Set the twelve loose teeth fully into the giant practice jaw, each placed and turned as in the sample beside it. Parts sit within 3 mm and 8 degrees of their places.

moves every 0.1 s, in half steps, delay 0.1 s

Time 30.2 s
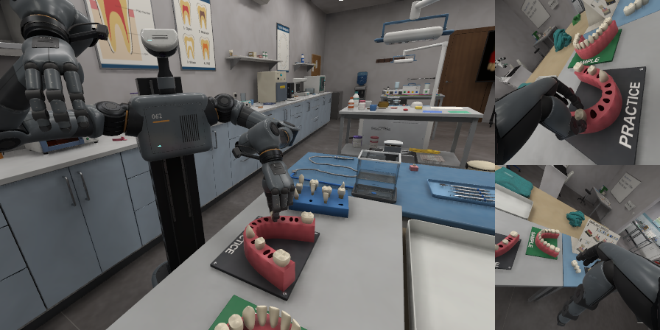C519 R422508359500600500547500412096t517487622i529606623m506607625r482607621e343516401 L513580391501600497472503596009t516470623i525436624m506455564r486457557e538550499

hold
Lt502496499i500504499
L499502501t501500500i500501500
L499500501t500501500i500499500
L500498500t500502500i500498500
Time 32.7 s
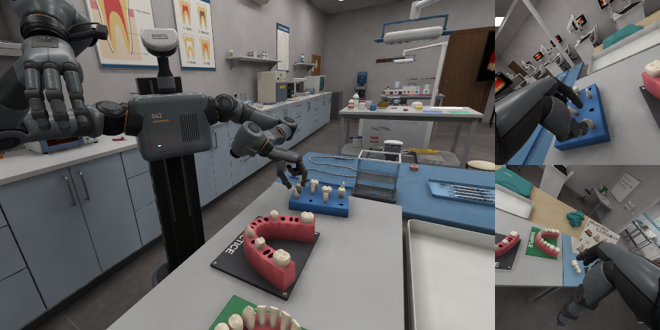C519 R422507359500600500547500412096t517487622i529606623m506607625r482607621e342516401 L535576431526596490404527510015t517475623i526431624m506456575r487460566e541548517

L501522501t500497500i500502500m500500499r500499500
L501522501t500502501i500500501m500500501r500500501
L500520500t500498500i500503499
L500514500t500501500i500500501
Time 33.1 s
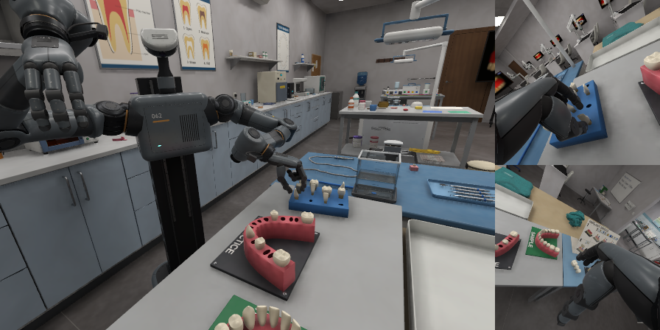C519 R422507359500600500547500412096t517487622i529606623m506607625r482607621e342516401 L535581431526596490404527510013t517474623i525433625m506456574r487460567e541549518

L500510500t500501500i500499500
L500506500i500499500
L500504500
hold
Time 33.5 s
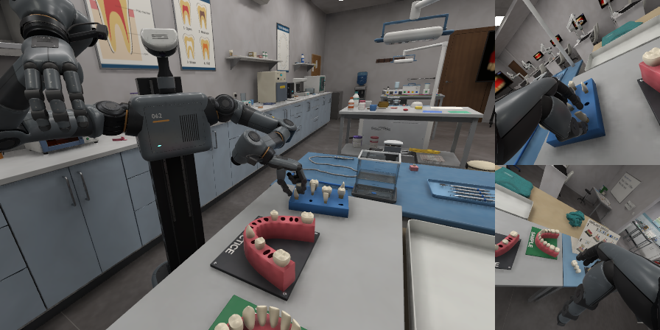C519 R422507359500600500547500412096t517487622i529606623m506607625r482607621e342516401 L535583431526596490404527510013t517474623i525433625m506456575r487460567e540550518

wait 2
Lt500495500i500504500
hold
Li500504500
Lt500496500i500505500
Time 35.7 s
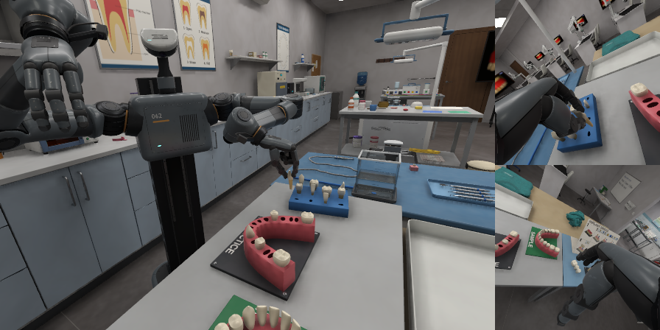C519 R422507359500600500547500412096t517487622i529606623m506607625r482607621e342516401 L527563421525596490404526508000t516466623i524442625m506456566r487459558e545520501

L406492391503496503500e429444364
L403500391503496503500m500499499r500499499e410442373
L408510397500494503500e399438389
L419520408e391446408
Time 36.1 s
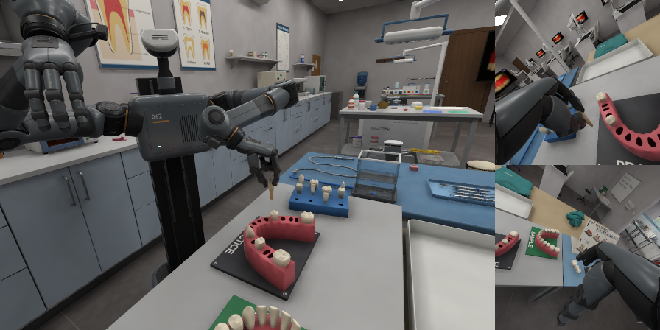C519 R422508358500600500547500412096t517487622i529606623m506607625r482607621e343516401 L508561399524597493403524505000t516466623i524442625m506456564r487458557e530506472

L444518438499498501500e418466442
R501500501 L471512467e454484472
R504500502 L489508486
hold
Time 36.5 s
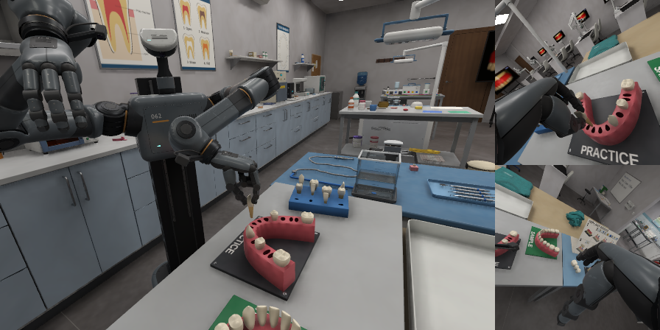C519 R421508358500600500547500412096t517487622i529606623m506607625r482607621e342516401 L496564384524597493403524502000t516466623i524442625m506455564r486458556e512498458

L500500500499500501500
hold
R497500500
L500506500499498501500
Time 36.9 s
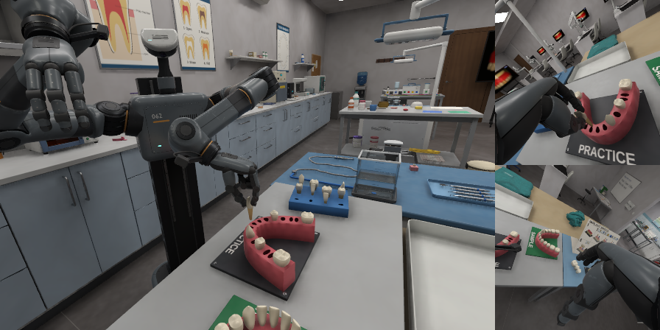C519 R422508359500600500547500412096t517487622i529606623m506607625r482607621e343516401 L496565384523597493403523502000t516466623i524442625m506455564r486458556e512498458

L500512500497496503500
L500518500497496503500
L500522500
L501526501
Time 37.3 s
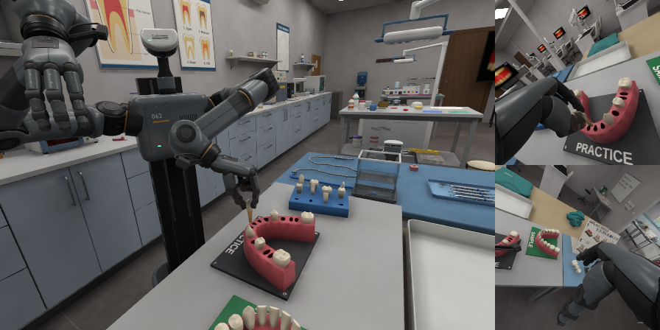C519 R422508359500600500547500412096t517487622i529606623m506607625r482607621e342516401 L495567383522597492402522500000t516466623i524442625m506455564r486458556e512500457

L501528501
L500528500
L500524500
L499522501
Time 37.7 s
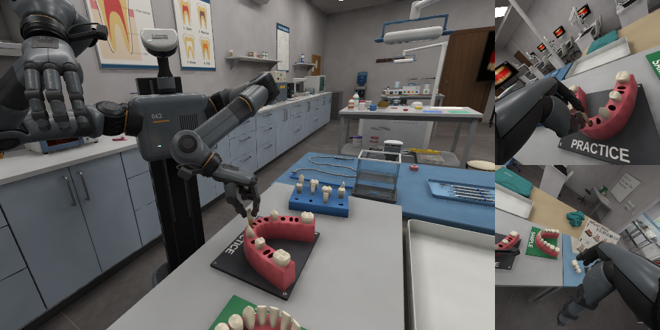C519 R422508359500600500547500412096t517487622i529606623m506607625r482607621e342516401 L496573383522597492402522499000t516466623i524442625m506455564r486458556e512503456

L499520501
L500516500
L500512500
L500508500
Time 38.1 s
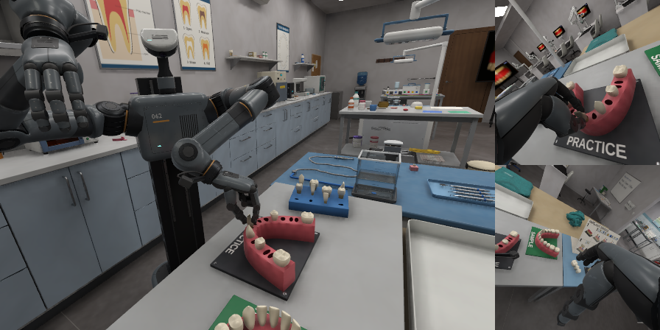C519 R422508359500600500547500412096t517487622i529606623m506607625r482607621e342516401 L495577383522597492402522499000t516466623i524442625m506455564r486458556e511506455

L501506501
L501504501
Lt503491497r500499500
hold
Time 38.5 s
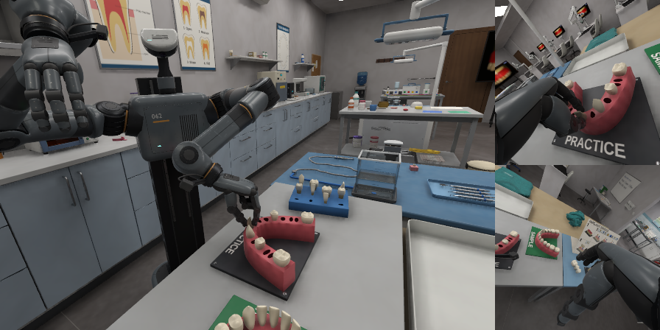C519 R422508359500600500547500412096t517487622i529606623m506607625r482607621e342516401 L496579383522597492402522499000t516465623i524442625m506455564r486458556e511506455

L500500500500498500500
hold
hold
Lt502493498i499507497
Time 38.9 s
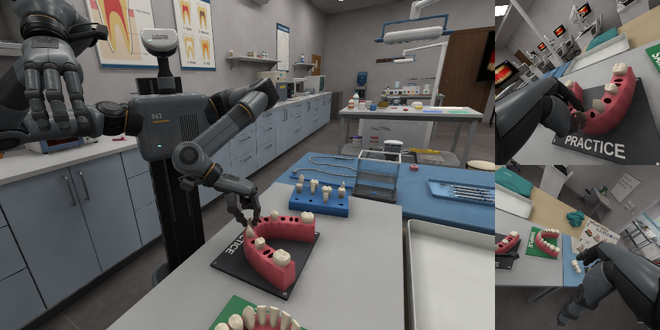C519 R422508359500600500547500412096t517487622i529606623m506607625r482607621e342516401 L496579383522597492402522498000t517466623i524442625m506455564r486457556e511507455

L500502500t501497499i500503499
Lt500501500i500499500
L501498501500502500500t500501500i500499500
L508492506500506500500t500502500i500498500e508482509
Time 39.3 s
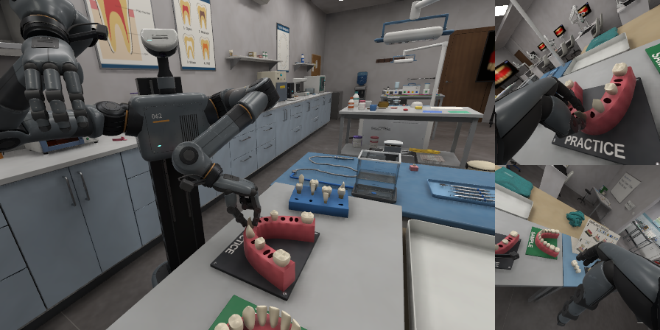C519 R422508359500600500547500412096t517487622i529606623m506607625r482607621e342516401 L496579383522597492402522499003t516467623i525441625m506455564r486457556e511507455

L519482512500514500500t500502500i500498500e528476523
L546466531501532504500t500505500i500495500m500500501r500501501e565458560
L575456550504552507500t501512500i501489500m500501505r500501505
R504498504 L597460568505568506500t500514500i501487500m500500506r500503506
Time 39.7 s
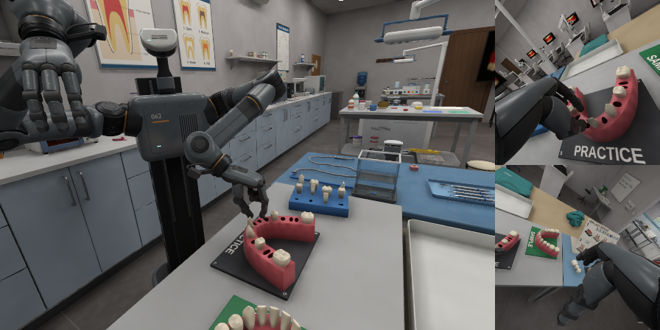C519 R421508358500600501547500412096t517487622i529606623m506607625r482607621e342516401 L502574388519598489404520517009t516471623i525437625m506455564r486457557e518501462

L605476574507576507500t500510500i501490500m500500506r500502507
L607488575508578506500m500500506r500501505e581488696
R497500500 L604494572508580506500e548498694
R496500498 L598498567508576503500m500501503r500500502e520506670
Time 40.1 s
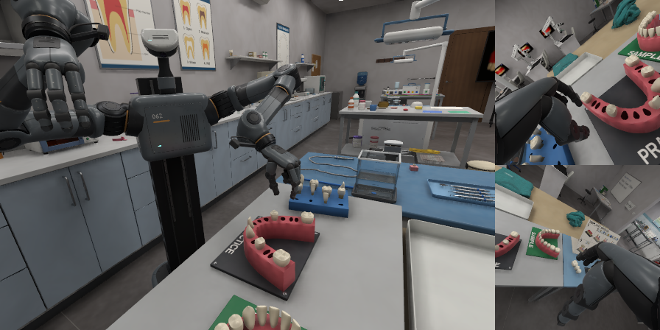C519 R422508359500600500547500412096t517487622i529606623m506607625r482607621e343516401 L524569404507599488427514567026t516483623i526425625m506456573r487460565e540495499

L597500565508572503500e500508637
L586502556507562502500m500500501
L570502542504548499500
L558504536504542499500
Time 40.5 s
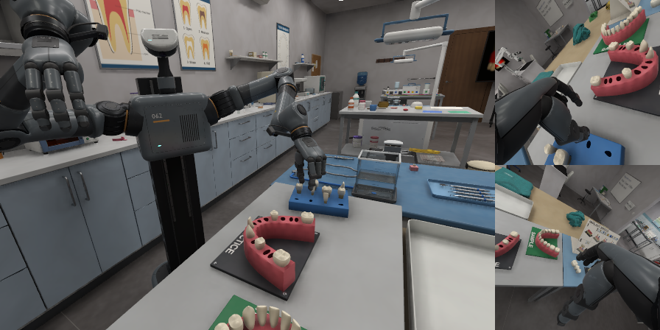C519 R422507359500600500547500412096t517487622i529606623m506607625r482607621e342516401 L543570418500600492469508595026t516483623i526425625m506456575r487460566e541496529

L558506536504542499500
L560512537506542497500
L558520538506544497500
L550522535506542497500
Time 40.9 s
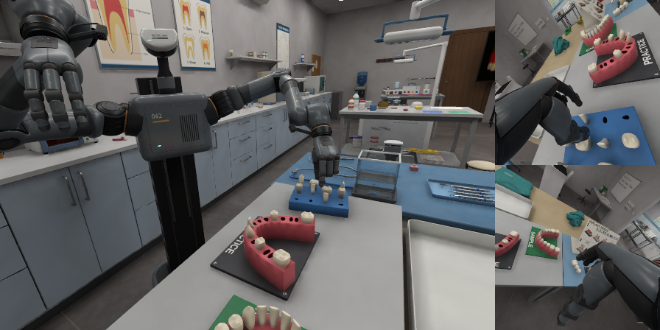C519 R422508359500600500547500412096t517487622i529606623m506607625r482607621e342516401 L556572426499600496500504600026t516483623i526425625m506456575r487460566e540496535

L535518525504530499500e506510489
L521512513503518500500e506512492
L508506506501508499500
hold
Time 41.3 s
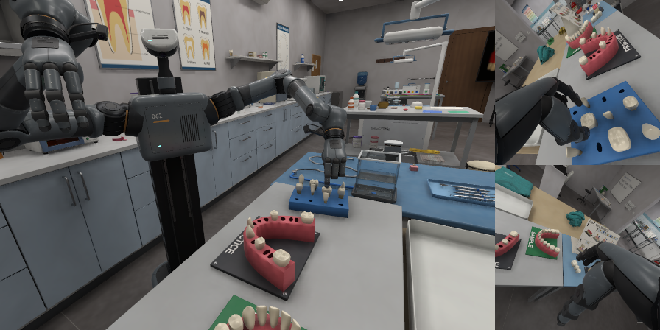C519 R422508359500600500547500412096t517487622i529606623m506607625r482607621e342516401 L563576431499600498519502598026t516483623i526425625m506456575r487460566e541497533

hold
hold
L499506501
L500512503499500501500
L500518503
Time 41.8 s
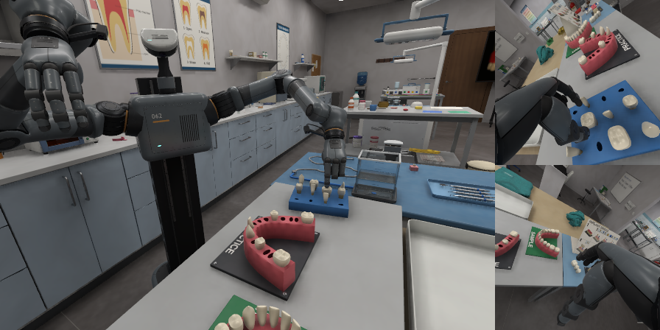C519 R422508359500600500547500412096t517487622i529606623m506607625r482607621e342516401 L563576431500600498520502598026t516483623i526425625m506456575r487460566e541498533

L501522501
L500522500
L499518499
L500514500
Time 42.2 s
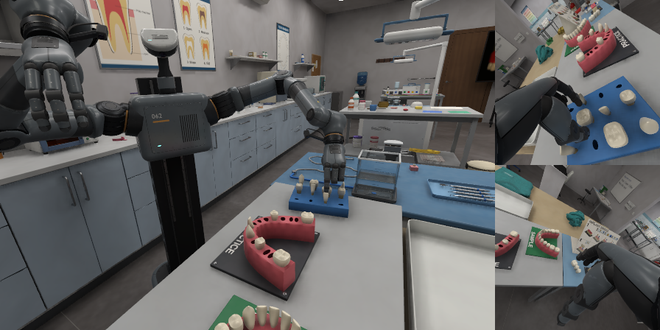C519 R422508359500600500547500412096t517487622i529606623m506607625r482607621e342516401 L563580431499600497520503598026t516483623i526425625m506456575r487460566e541498532

L500510500
L500506500
hold
hold
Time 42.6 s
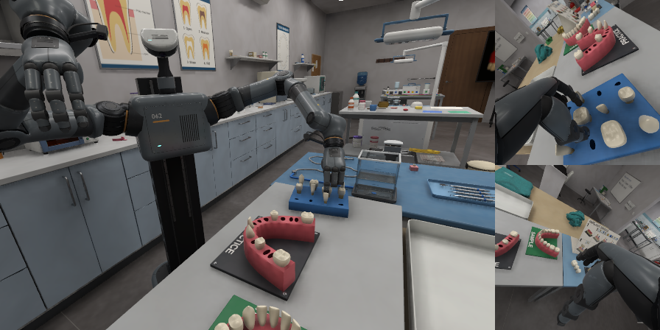C519 R422508359500600500547500412096t517487622i529606623m506607625r482607621e342516401 L563583431499600497520503598026t516483623i526425625m506456575r487460566e542499531

hold
Lt501495500i500504500
hold
Li499504500
Lt500496500i500504500
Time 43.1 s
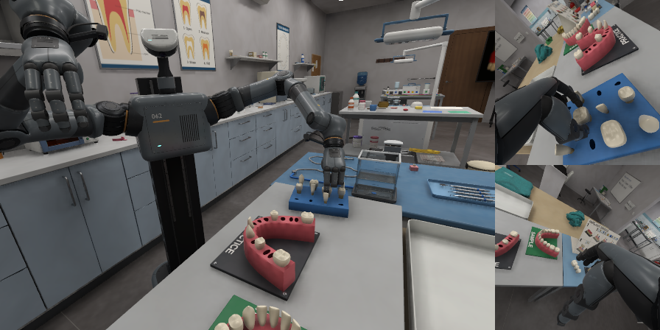C519 R422508359500600500547500412096t517487622i529606623m506607625r482607621e342516401 L563583431499600497520503598021t517479623i526429625m506456575r487460566e542499531

Li500504500
Lt500497500i500504500
Lt500497500i500504500
Lt500499500i500501500
Lt500495499i500504499m500500498r500500499
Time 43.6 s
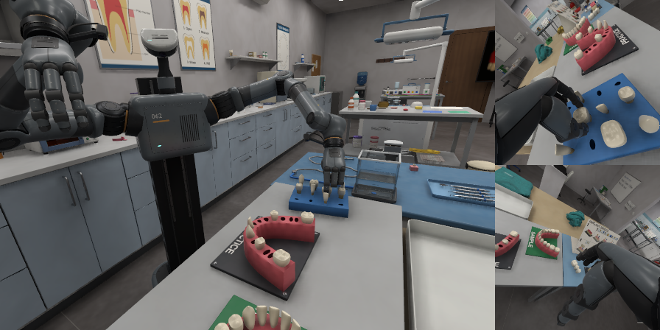C519 R422508359500600500547500412096t517487622i529606623m506607625r482607621e342516401 L563583431499600497520503598016t517476623i525433625m506456575r487460566e542499531

Lt500492498i499508497m500500497r500500497
L500496500t501492498m500500497
L499488501t501491499i499509498m500500497r500500497
L497466500m500500497r500500497
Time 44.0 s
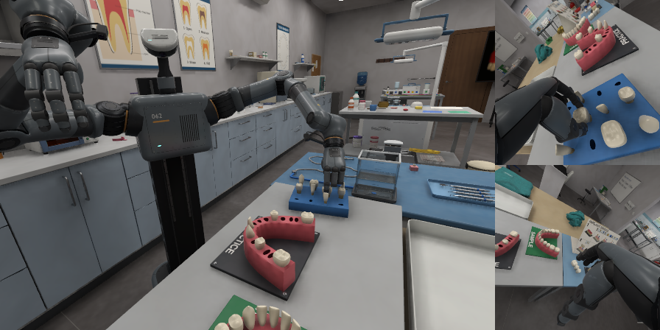C519 R422508359500600500547500412096t517487622i529606623m506607625r482607621e342516401 L563582431499600498520503598014t516475623i525434624m506456572r487460564e542499531

L496436496t502490498i499509498m500500497r500500497
L482416478500498500500m500500497r500500497
L458410452500494500500m500500497r500500497
L434428427501492501500i499510497m500500497e500476465
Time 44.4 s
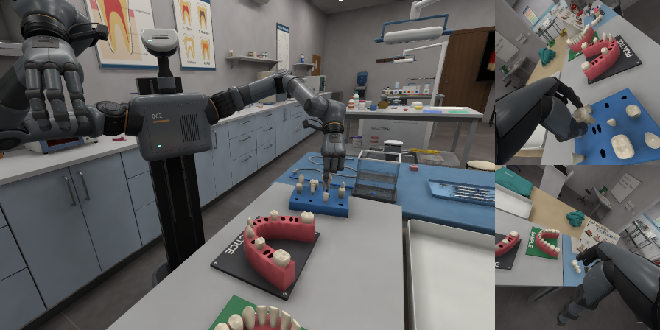C519 R422507359500600500547500412096t517487622i529606623m506607625r482607621e342516401 L560568428499600497518503598014t516475623i525434625m506456568r487460560e540497534

L418458410503492500500m500500497r500499498
L411484400501490499500
L408500397500490500500m500499498r500499499
L414510403499490501500
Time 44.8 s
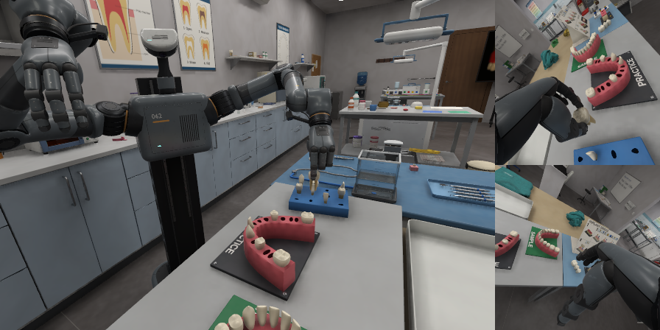C519 R422508359500600500547500412096t517487622i529606623m506607625r482607621e342516401 L542560408500600499511501599014t516475623i525434625m506456565r487459558e541493522

L421520410500490500500r500499499e487488405
L437524430500492500500e484492422
L462518459
R501498501 L485510484
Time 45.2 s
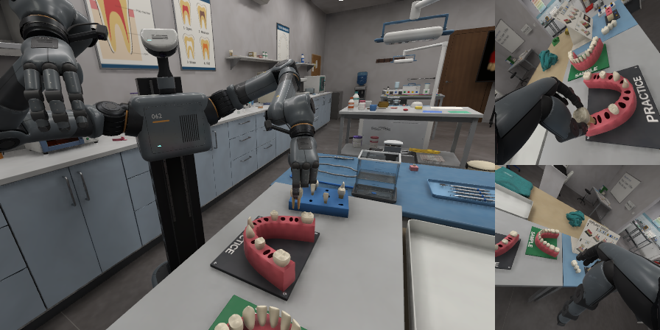C519 R421508358500600500547500412096t517487622i529606623m506607625r482607621e342516401 L527564390500600499506501600014t516475623i525434625m506455564r486458557e539490502

L497504497
hold
hold
L499500499
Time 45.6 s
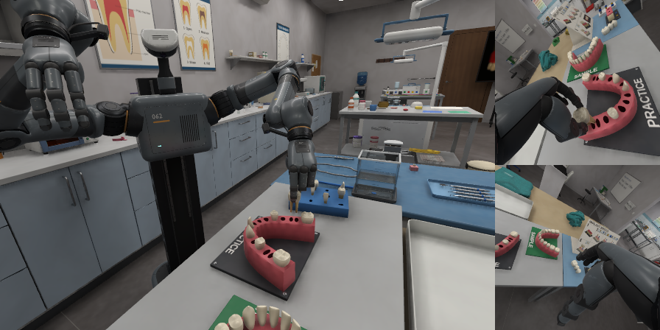C519 R422507359500600500547500412096t517487622i529606623m506607625r482607621e343516401 L526565389500600499505501600014t516475623i525434625m506455564r486458557e538491499

L499502499499498499500
L499508499499494499500
L500514500499492499500
L500522500500494500500
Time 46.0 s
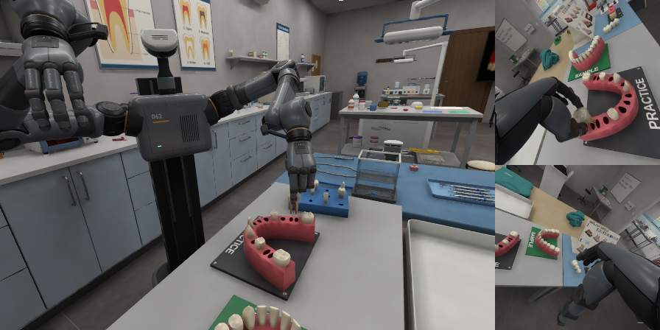C519 R422507359500600500547500412096t517487622i529606623m506607625r482607621e343516401 L526566388500600498502502600014t516475623i525434625m506455564r486458557e538491499

L500526500500496500500
L500528500
L499528501
R499500501 L500526500
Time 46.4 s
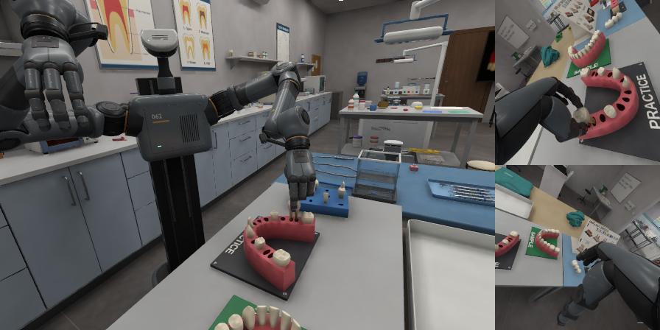C519 R422507359500600500547500412096t517487622i529606623m506607625r482607621e343516401 L526572388501600498500502600014t516475623i525434625m506455564r486458557e539493498

L500524500
L500520500
L500516500t503490498r500499500
L500514500e499500493
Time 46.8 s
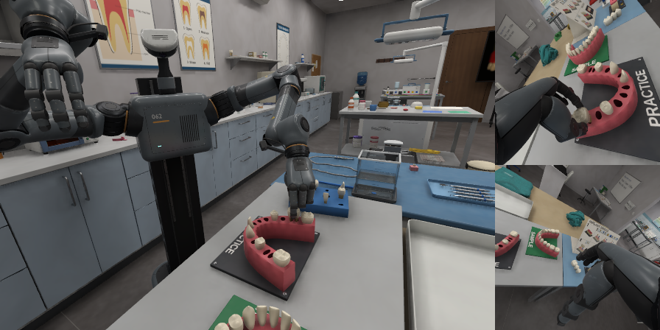C519 R422508359500600500547500412096t517487622i529606623m506607625r482607621e342516401 L526576388501600498500502600014t516475623i525434625m506455564r486458557e539495497

L500512500
R500500500 L500508500
hold
hold
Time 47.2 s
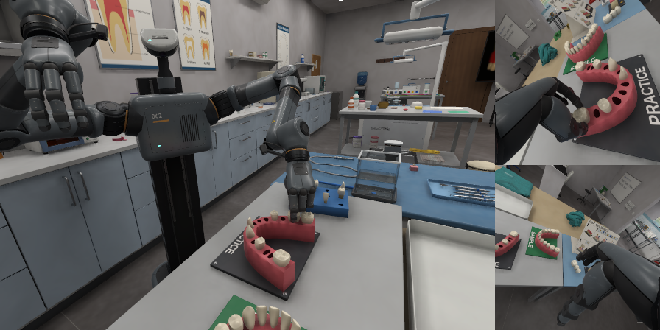C519 R422508359500600500547500412096t517487622i529606623m506607625r482607621e342516401 L526579388501600498500502600015t517475623i525434625m506455564r486457557e539496496

L499500501
hold
hold
Lt502495499i500505499
L500502500t501500500i500501500
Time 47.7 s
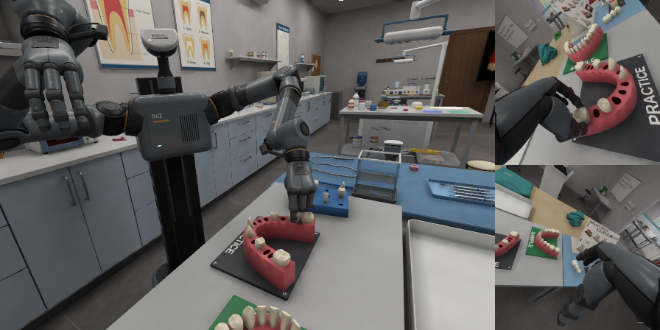C519 R422508359500600500547500412096t517487622i529606623m506607625r482607621e342516401 L526579388501600498500502600014t516475623i525434625m506455564r486457557e539496496

L500500500t500501500i500499500
L499496501t500502500i500499500
L500490503t500502500i500498500
L503480506t500503500i500497500
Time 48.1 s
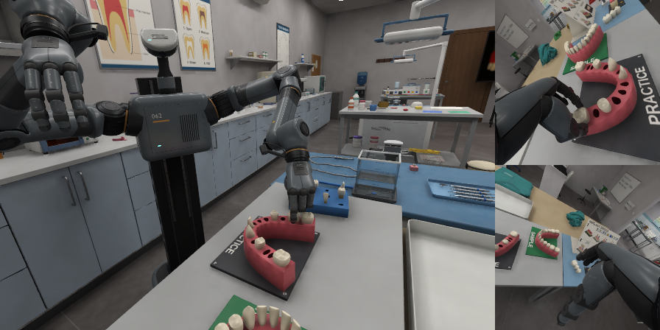C519 R422508359500600500547500412096t517487622i529606623m506607625r482607621e342516401 L526579388501600498500502600017t516477623i525432625m506455564r486457557e539496496

L509464527497502500500t500503500i500496500m500501503r500501502
L520454556496504501500m500501506r500501505
L530464590493506504500i500498500m500502507r500501505
L539480617490508504500m500500507r500501505
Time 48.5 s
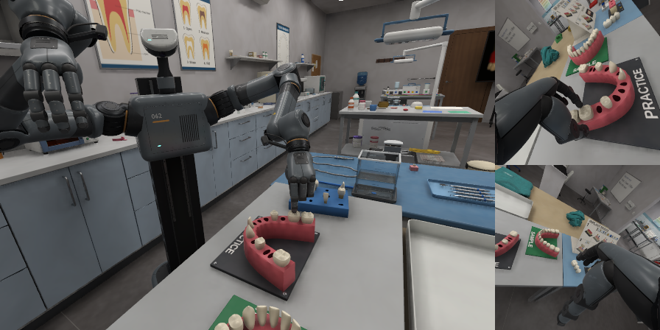C519 R422508358500600501547500412096t517487622i529606623m506607625r482607621e342516401 L528572394500600496501504600021t516480623i526428625m506456567r487458559e540493505

R503498503 L544492629489508505500i500499500m500500505r500501505
L546498630489508505500r500501504
R499500499 L543502627490510504500m500500502r500501503
L542506626491510505500
